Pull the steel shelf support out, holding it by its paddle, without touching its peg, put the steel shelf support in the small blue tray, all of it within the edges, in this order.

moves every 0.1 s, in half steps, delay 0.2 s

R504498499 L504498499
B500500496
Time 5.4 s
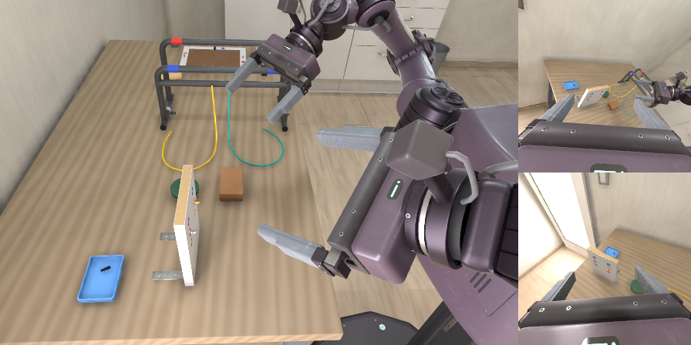C543 R498589390435556448437499578110e596592458 L511565316436543564550461577110e572572211

B500500485
B500500471
B500500457
B500500446
L502500499 B500500437
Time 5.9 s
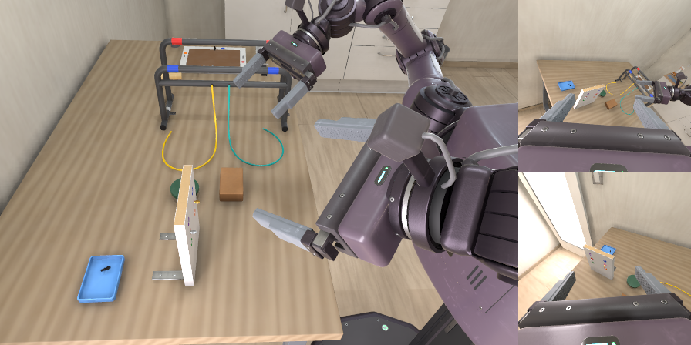C543 R502589396432556453442499581110e601592459 L510565322440543567555461574110e567572213

B500500431
B500500428
B500500429
B500500432
R501498497 B500500439
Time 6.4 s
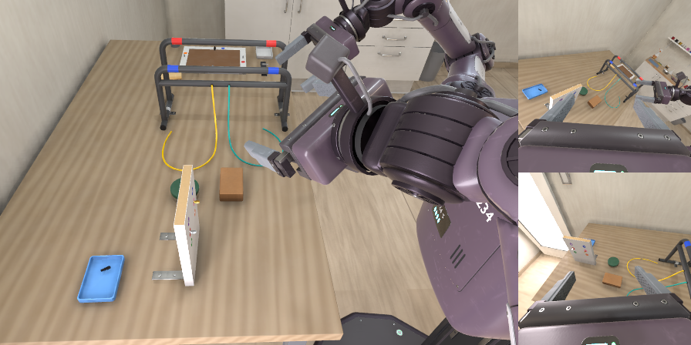C543 R521589422422556471464499593110e632592458 L510565349459543580572461558110e539572227

B500500448
B500500460
B500500473
B500500488
hold
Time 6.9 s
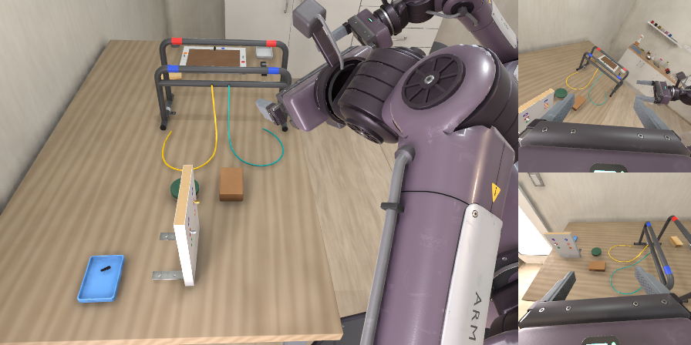C543 R540589439418556487484499599110e658592450 L515565368476543587582461542110e518572245

hold
L491524492493490498487 B500500500
L479548488488478496475
L475560487484472495500e499478515
L474564485481470494462e504464513
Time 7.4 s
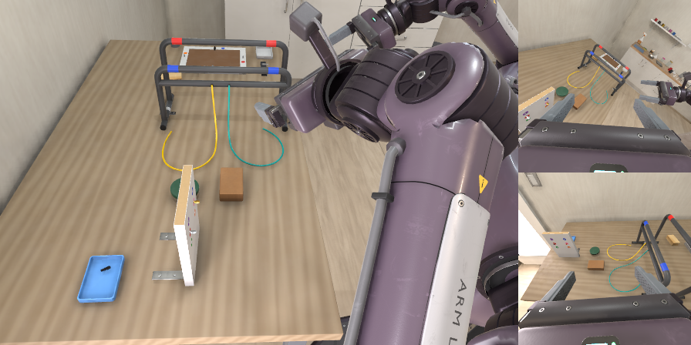C543 R541589439418556488485499599110e660592449 L514569368473547584579462547110e515572248

L473568482481468494500e511454513
L473568482481468494460e510450518
L473566482481468494471e509448522
L473566482483468493473e510448530
L472566480481468494500e511448539
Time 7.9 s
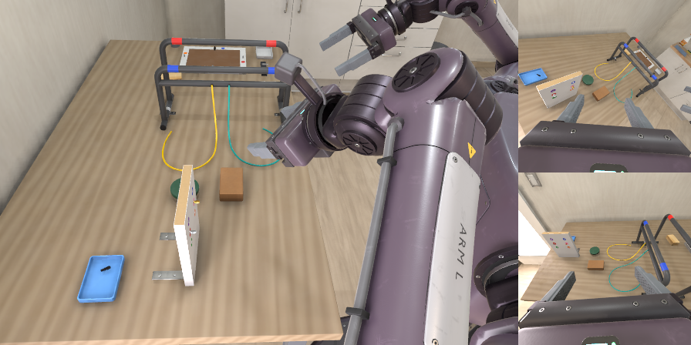C543 R541589439418556488485499599110e661592449 L506587365454562564559468574067e517562252

L472566480481468494487e511448547
L475566481481468494500e511450553
L475566481481470494488e515450558
L474566479481470494500e518454566
L476564478483468493500e518458572
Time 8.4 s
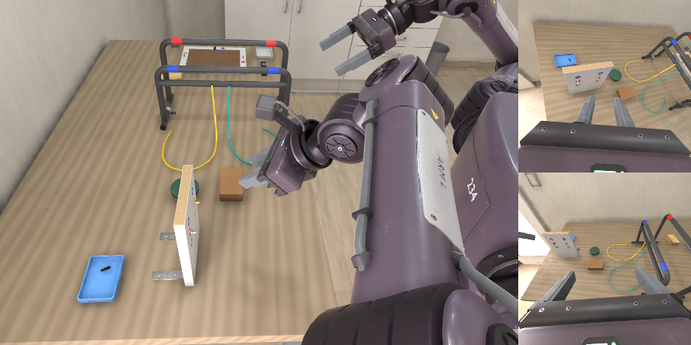C543 R541589439418556488485499599110e661592449 L498606360444574536532480592028e520548263

L479564480482468491500e518464580
L479562480481470494500e519472582
L482554483484474495500e517482577
L485544486488478496500e513490563
L492524490493488498500e506496536
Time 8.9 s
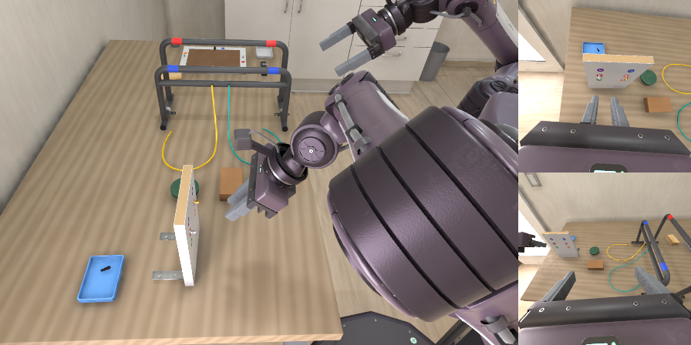C543 R541589439418556488485499599110e661592449 L491624355443582505503496600022e525537283

Le502498512
hold
hold
hold
hold
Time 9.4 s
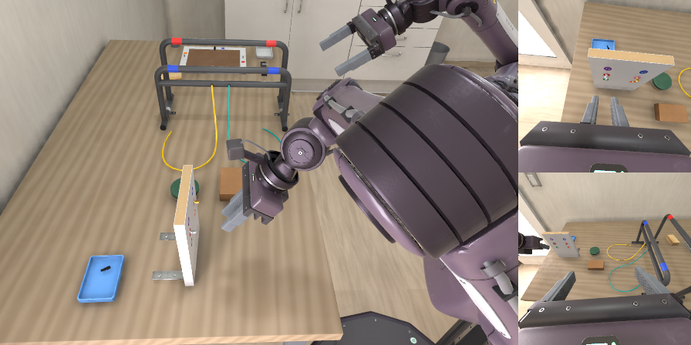C543 R541589439418556488485499599110e661592449 L489628354444583497495500600022e527535291

L480514496
L461530496
L454536494501500497500
L459532497
L470520497
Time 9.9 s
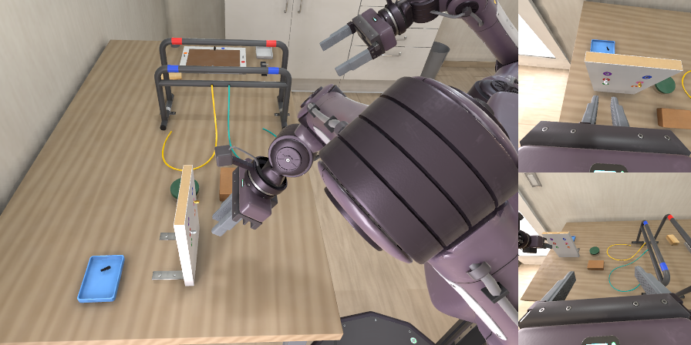C543 R541589439418556488485499599110e661592449 L484633354444583497495500600022e525538292

L482512497
L486508496
L484506497
hold
hold
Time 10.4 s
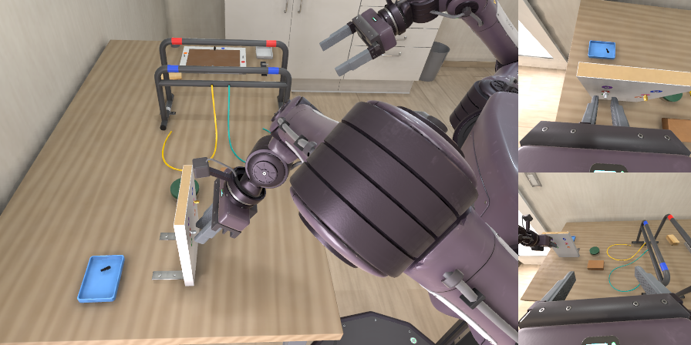C543 R542589439418556488485499599110e661592449 L476638354445583498495500600022e521542292

hold
hold
L501500497
hold
hold
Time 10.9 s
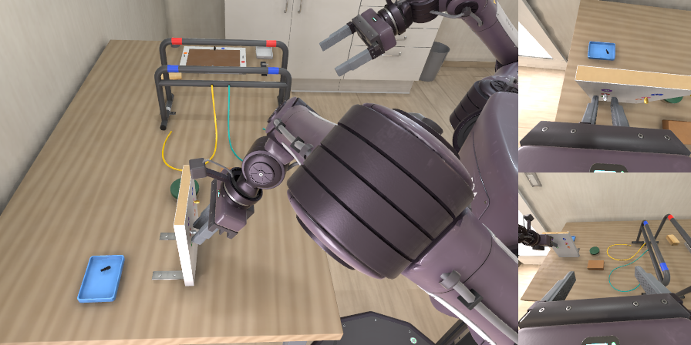C543 R541589439418556488485499599110e661592449 L476638354445583498495500600022e520542292

hold
L503498497
hold
hold
hold
L501500497500500500478
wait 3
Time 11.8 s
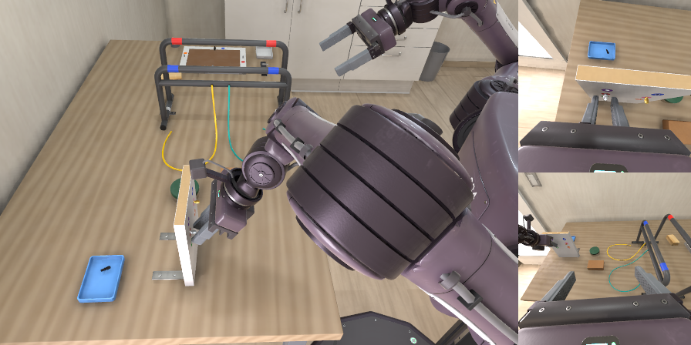C543 R541589439418556488485499599110e661592449 L476638354445583498495500600022e520543292

L501498497
hold
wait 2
L505498496
L511498496
L518498498
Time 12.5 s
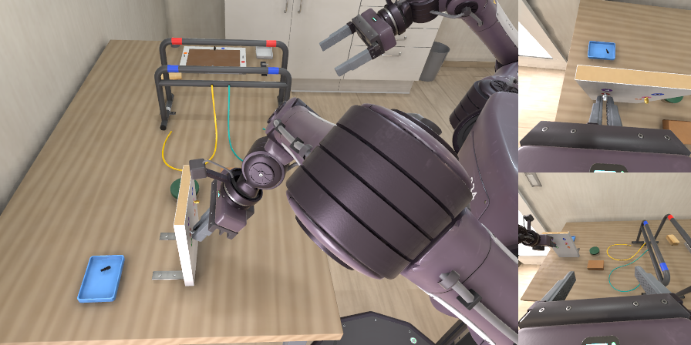C543 R541589439418556488485499599110e661592449 L476638354445583498495500600007e520543292

L522498497
L527498498
L527498499e508492510
L521500499
hold
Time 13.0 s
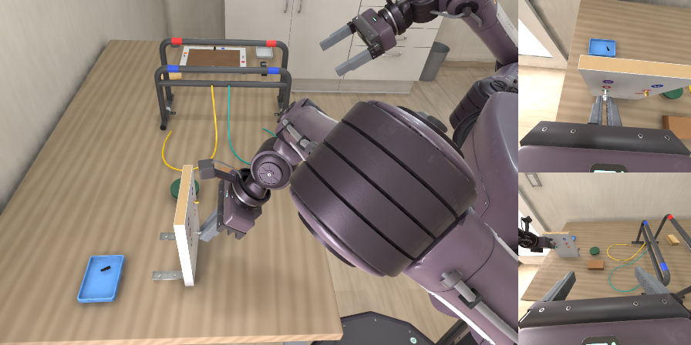C543 R542589439418556488485499599110e661592449 L480638354445583498495500600007e521542292

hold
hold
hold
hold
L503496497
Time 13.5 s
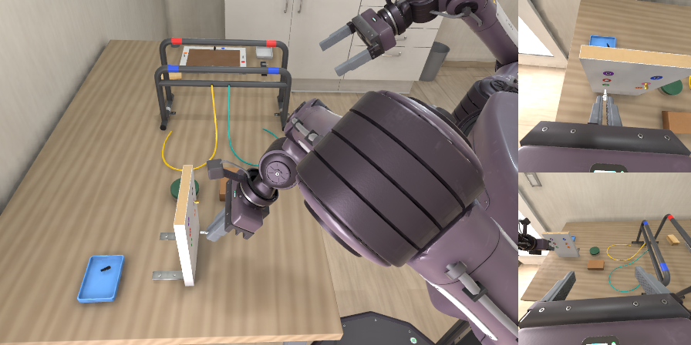C543 R541589439418556488485499599110e661592449 L482639354445583498495500600007e522541293

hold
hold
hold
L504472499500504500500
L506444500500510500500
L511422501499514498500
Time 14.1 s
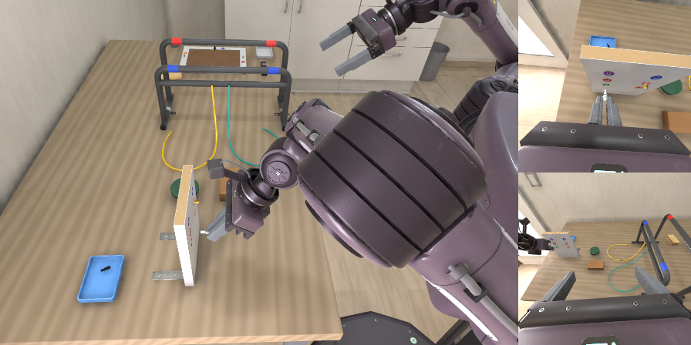C543 R541589439418556488485499599110e661592449 L483638354445583498496500600007e522541293

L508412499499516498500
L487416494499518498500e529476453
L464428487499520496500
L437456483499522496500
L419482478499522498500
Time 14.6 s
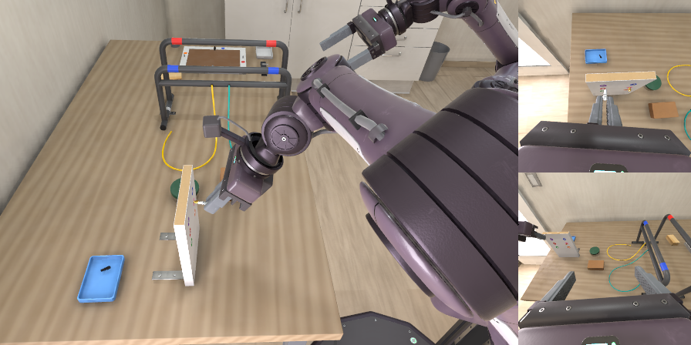C543 R542589439418556488485499599110e661592449 L482616354446584505511501599007e529534282

L412496476499522498500
L412498476500520500500
L412498476500518500500
L412500476499518498500e471534489
L414510476499520498500e463544489
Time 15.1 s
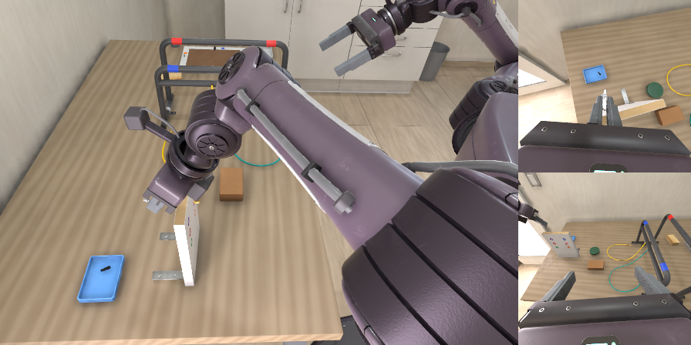C543 R541589439418556488485499599110e660592449 L459612348451586515530501595007e526538272

L418524476499522498500e464548493
L430548479499524498500e463556496
L444572483499524498500e463562496
L465590490500522500500
L484600495500520500500
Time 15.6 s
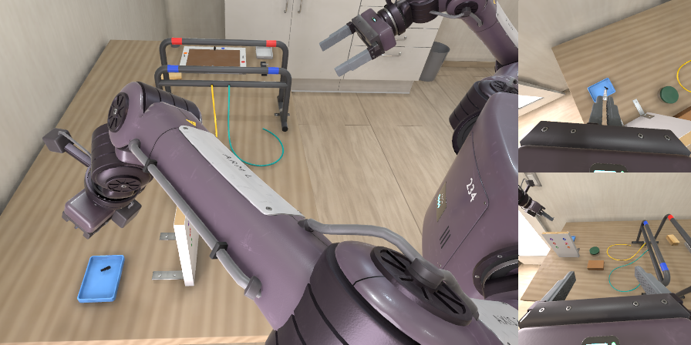C543 R541589439418556488485499599110e661592449 L437621342457587523549501587007e517550270

L495602497499520498500e473562494
L499598498499518498500
L499576496500514500500
L499552498500510500500
L501524497
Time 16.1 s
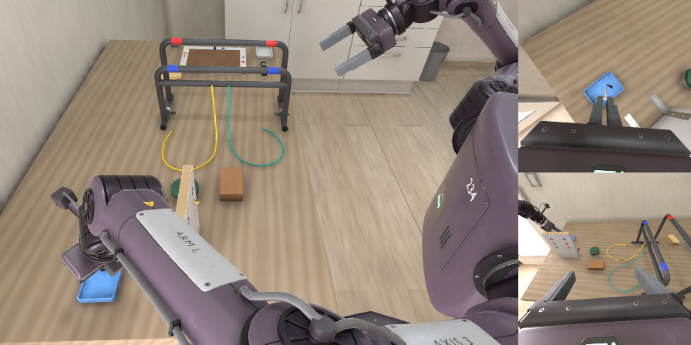C543 R541589439418556488485499599110e661592449 L433648342464588530565501576007e509566268

hold
hold
hold
L488520502493502492500
L477540506486502484500
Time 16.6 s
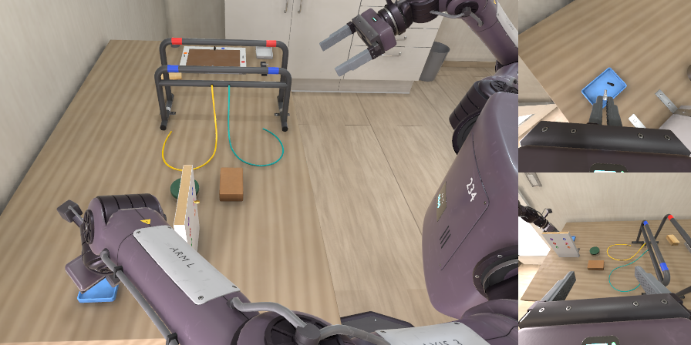C543 R541589439418556488485499599110e661592449 L432653342465588531567501574007e508569268

L475548508483500480500e480544597
L480542504484500482500
L490532501
L494520502497500499500
L499518496
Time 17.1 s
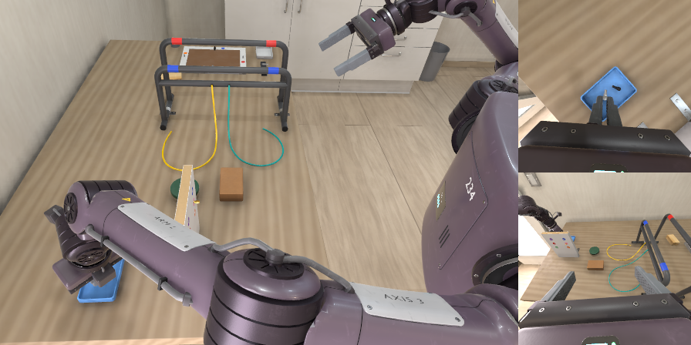C543 R541589440418556488485499599110e661592449 L427663344479596520568500573007e504576287

L501518497
L501512497
hold
hold
hold
